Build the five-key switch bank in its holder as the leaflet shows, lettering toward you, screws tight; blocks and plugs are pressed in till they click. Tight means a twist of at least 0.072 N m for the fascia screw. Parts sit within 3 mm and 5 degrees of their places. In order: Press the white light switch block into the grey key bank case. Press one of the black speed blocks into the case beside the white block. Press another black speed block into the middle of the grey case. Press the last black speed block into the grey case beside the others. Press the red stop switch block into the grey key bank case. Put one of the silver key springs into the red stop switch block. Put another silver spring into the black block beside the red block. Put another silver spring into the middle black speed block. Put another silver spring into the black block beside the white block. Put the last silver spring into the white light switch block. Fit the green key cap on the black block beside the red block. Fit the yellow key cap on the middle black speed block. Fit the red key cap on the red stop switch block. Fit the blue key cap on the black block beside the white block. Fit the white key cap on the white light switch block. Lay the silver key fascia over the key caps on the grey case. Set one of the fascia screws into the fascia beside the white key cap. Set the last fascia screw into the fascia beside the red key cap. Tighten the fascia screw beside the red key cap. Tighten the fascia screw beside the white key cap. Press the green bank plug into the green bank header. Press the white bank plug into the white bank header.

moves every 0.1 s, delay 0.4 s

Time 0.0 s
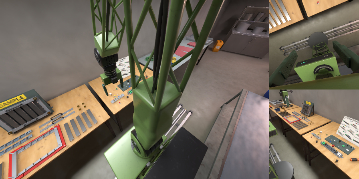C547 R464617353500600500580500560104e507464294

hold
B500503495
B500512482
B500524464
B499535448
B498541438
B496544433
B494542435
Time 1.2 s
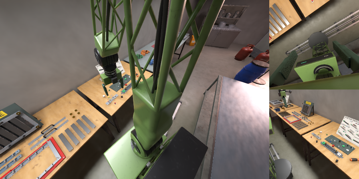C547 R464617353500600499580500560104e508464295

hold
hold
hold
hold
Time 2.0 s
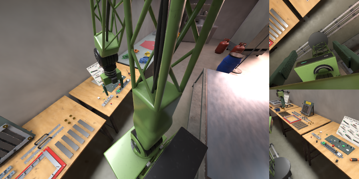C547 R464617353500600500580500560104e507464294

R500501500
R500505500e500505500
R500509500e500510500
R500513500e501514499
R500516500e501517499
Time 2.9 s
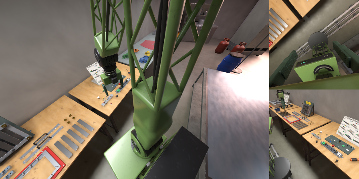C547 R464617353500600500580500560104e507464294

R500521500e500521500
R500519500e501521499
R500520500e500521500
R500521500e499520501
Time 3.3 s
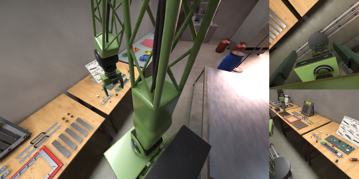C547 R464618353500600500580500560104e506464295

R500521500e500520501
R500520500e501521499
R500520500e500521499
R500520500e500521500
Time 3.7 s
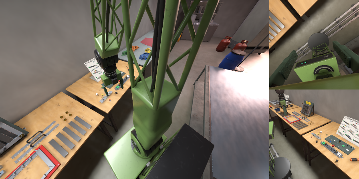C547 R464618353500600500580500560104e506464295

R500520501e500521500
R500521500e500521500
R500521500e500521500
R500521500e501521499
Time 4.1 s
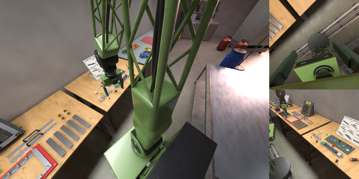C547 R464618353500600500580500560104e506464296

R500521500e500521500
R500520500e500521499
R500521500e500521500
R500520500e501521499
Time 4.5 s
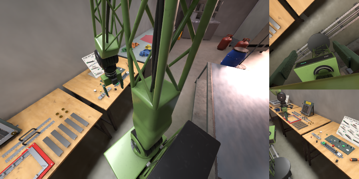C547 R464619353500600500580500560104e506464296

R500522500e500521501
R500521500e500521499
R500521500e500521500
R500520500e501521499
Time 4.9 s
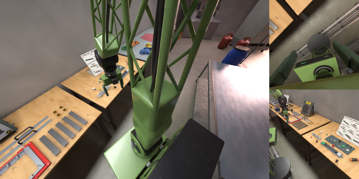C547 R464618353500600500580500560104e506464296

R500522500e500521500
R500521500e500521499
R500521500e500521500
R500520500e500521499
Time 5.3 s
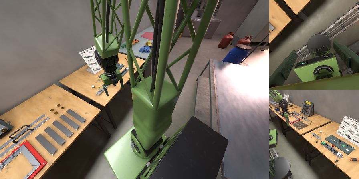C547 R464618353500600500580500560104e506464296

R500519500e501521498
R500517500e503521496
R500513500e504518495
R500508500e502511497
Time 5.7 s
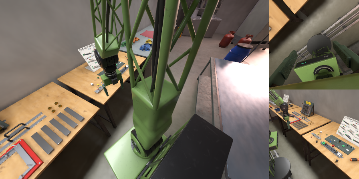C547 R464618353500600500580500560104e506464296

R500504500e500504500
hold
hold
hold
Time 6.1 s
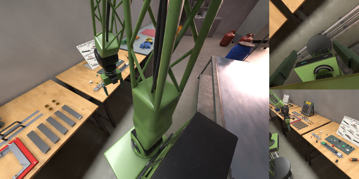C547 R464617353500600500580500560104e507464294

R494504505500499500460
R487507511500499500460
R477513521500498500460
R470518528500496500460
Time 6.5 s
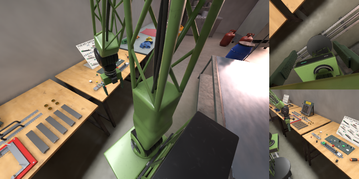C547 R464617353500600500580500560104e507464294

R463522534500495500460
R462522536500496500464
R461522536500496501500
R460523536501495501500
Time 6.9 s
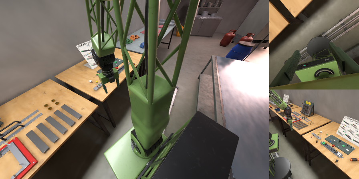C547 R457620360500600500579500562076e501465302

R461522536501495501500
R461522536501495500500
R461522537500496500500
R461522536500496501500
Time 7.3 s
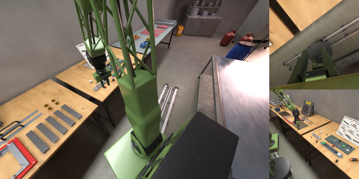C547 R441630375501600499575500567032e484470322

R461522536501495501500
R461522536501495501500
R461522536501496501500
R461522536501496501500
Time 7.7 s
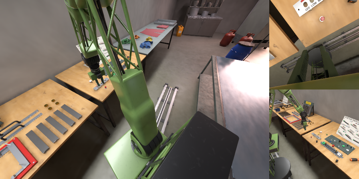C547 R424639390501600499570500571032e468479339

R460522536500495500500
R461522537500495500500
R462521537501496501500
R462521535501496501500
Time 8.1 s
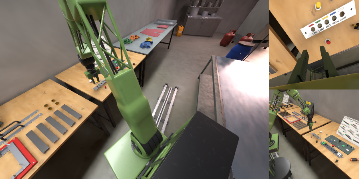C547 R408649405500600500565500576032e453490354

R462521534501495501500
R464520532501496501500
R474514524500497500500
R483509516500498500500
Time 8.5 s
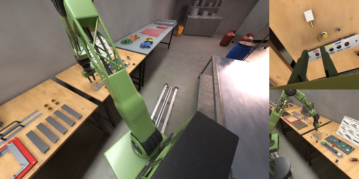C547 R389659423500600499559500581032e437506369

R492504508
hold
hold
hold
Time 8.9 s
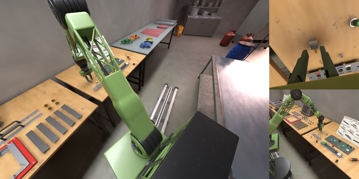C547 R378666433501600499555500583032e430515376

R500500500499499503500
R499499500497498505500
R500498499495497509500
R499499498493497513500
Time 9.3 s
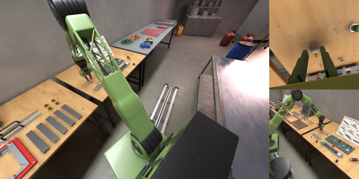C547 R377666434500600500555500584032e429517377

R500498498494497516500
R498498499495496517500
R499496499497497518500
R499497500500499517500
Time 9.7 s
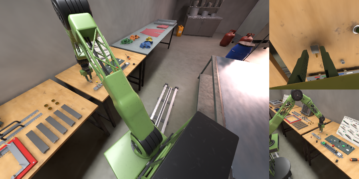C547 R377666433491599494552510585032e432516379

R499497500503500516500
R499497499504501514500
R500498500505502513500
R500499501507503511500
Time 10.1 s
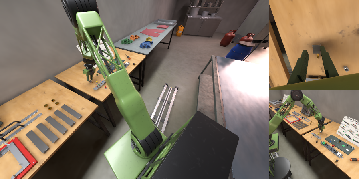C547 R376665433467594488543526586032e439515383

R500500501508503508500
R500499500509504506500
R500499501509505505500
R500500501509505503500
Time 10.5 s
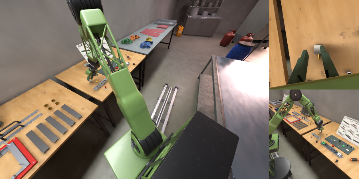C547 R376664433449586495539529587032e444513384

R501501501509505500500
R501501501509506499500
R502501501509506497500
R502501501508506496500
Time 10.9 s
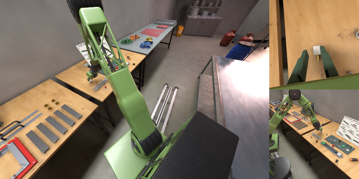C547 R376664433442581509543521588032e445511383

R501501500507506495500
R502501501505505495500
R501501500503503497500
hold
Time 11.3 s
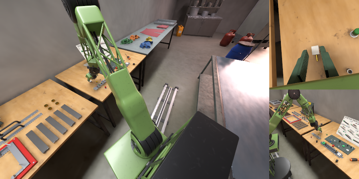C547 R377664434447581526551507586032e441509378

hold
hold
R499503500
R499508501
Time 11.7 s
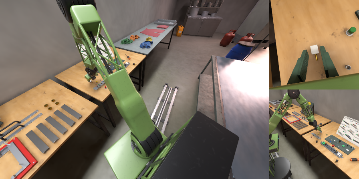C547 R377665434452581532555500583032e439509375

R499513501500500499500
R500515501
R500512500
R500508500
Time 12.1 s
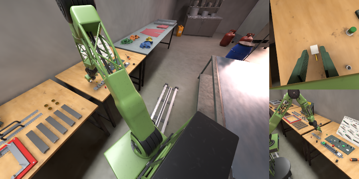C547 R377666434452581532556500583032e439509375

hold
hold
hold
hold
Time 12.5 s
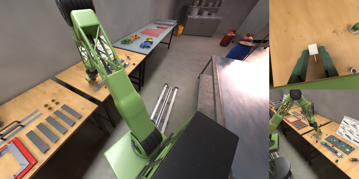C547 R377671434452582532556500583032e436513379

R500500500500500500480
hold
hold
hold
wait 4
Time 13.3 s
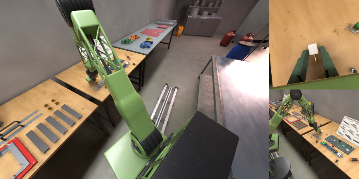C547 R377672434452582532556500583032e436513379

hold
hold
hold
hold
